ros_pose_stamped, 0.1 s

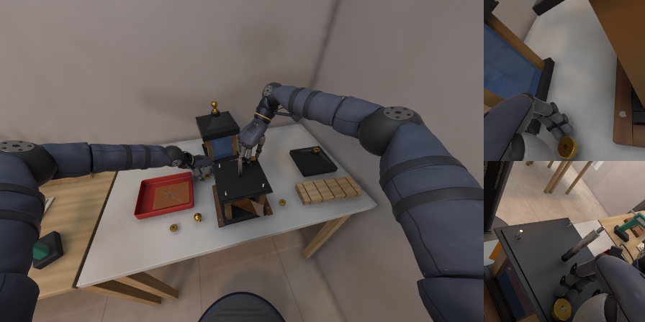R 561 -40 178, 1 -1 -100, -71 70 -1, 31, tips 15 23 124, 23 69 125, 6 69 125, -10 39 65, -21 38 58. L 613 158 15, 2 0 -100, -78 63 -2, 34, tips 15 -22 124, 23 -71 126, 6 -71 125, -10 -40 66, -22 -39 60. Base. Head 0 45. Camera 132 -1 590, 71 0 -70, 0 -100 0
right_pose: {position: {x: 0.5605, y: -0.0396, z: 0.1776}, orientation: {x: -0.386, y: 0.923, z: -0.006, w: 0.000}}
right_gripper: {position: 0.0308}
right_thumb: {thumb_x: 0.0151, thumb_y: 0.0234, thumb_z: 0.1241}
right_index: {index_x: 0.0232, index_y: 0.0691, index_z: 0.1249}
right_middle: {middle_x: 0.0060, middle_y: 0.0693, middle_z: 0.1249}
right_ring: {ring_x: -0.0099, ring_y: 0.0395, ring_z: 0.0649}
right_little: {little_x: -0.0212, little_y: 0.0382, little_z: 0.0582}
left_pose: {position: {x: 0.6132, y: 0.1578, z: 0.0152}, orientation: {x: -0.430, y: 0.903, z: -0.005, w: 0.007}}
left_gripper: {position: 0.0338}
left_thumb: {thumb_x: 0.0146, thumb_y: -0.0224, thumb_z: 0.1244}
left_index: {index_x: 0.0232, index_y: -0.0714, index_z: 0.1256}
left_middle: {middle_x: 0.0064, middle_y: -0.0711, middle_z: 0.1252}
left_ring: {ring_x: -0.0096, ring_y: -0.0400, ring_z: 0.0657}
left_little: {little_x: -0.0215, little_y: -0.0393, little_z: 0.0597}
base: {forward: 0.0000, left: 0.0000, turn_left: 0.000}
head: {pan: 0.001, tilt: 0.782}

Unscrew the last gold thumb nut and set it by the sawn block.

right_pose: {position: {x: 0.5607, y: -0.0384, z: 0.1784}, orientation: {x: -0.160, y: 0.987, z: -0.002, w: 0.001}}
right_thumb: {thumb_x: 0.0150, thumb_y: 0.0231, thumb_z: 0.1246}
right_index: {index_x: 0.0233, index_y: 0.0689, index_z: 0.1250}
right_middle: {middle_x: 0.0060, middle_y: 0.0694, middle_z: 0.1249}
right_ring: {ring_x: -0.0099, ring_y: 0.0405, ring_z: 0.0659}
right_little: {little_x: -0.0212, little_y: 0.0392, little_z: 0.0592}
left_pose: {position: {x: 0.6133, y: 0.1586, z: 0.0138}, orientation: {x: -0.430, y: 0.903, z: -0.006, w: 0.008}}
left_gripper: {position: 0.0339}
left_thumb: {thumb_x: 0.0149, thumb_y: -0.0219, thumb_z: 0.1245}
left_middle: {middle_x: 0.0064, middle_y: -0.0712, middle_z: 0.1252}
left_ring: {ring_x: -0.0096, ring_y: -0.0400, ring_z: 0.0656}
left_little: {little_x: -0.0214, little_y: -0.0391, little_z: 0.0592}
head: {pan: 0.002, tilt: 0.783}
